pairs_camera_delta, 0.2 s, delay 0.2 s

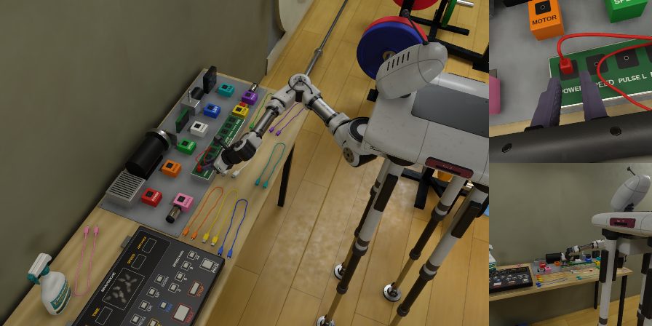R -149 10 1959, -68 25 69, 38 -68 63, 23. Base. Camera 2415, 4 -66 -75

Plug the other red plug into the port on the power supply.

position x=+56 y=-39 z=+11 rotation rx=-4.0 ry=+4.3 rz=-20.8 | base forward=+0 left=+0 turn_left=+0.0
